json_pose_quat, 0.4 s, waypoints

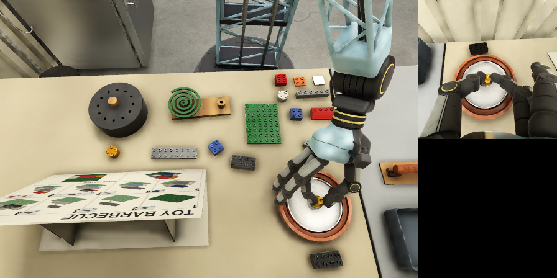R 752 141 73, 73 -9 -68, -7 -100 4, 8, tips 0 -15 174, 30 99 175, 0 16 177, -30 96 176. Camera 871 -89 666, -38 -7 -92, -9 100 -4
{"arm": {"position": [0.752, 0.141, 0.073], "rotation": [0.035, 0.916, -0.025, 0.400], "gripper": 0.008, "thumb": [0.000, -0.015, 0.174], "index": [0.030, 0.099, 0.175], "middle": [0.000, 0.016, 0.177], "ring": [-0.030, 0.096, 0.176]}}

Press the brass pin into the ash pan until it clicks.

{"arm": {"position": [0.751, 0.140, 0.063], "rotation": [0.035, 0.917, -0.025, 0.397], "gripper": 0.000, "thumb": [0.000, 0.019, 0.154], "middle": [0.000, -0.038, 0.139]}}
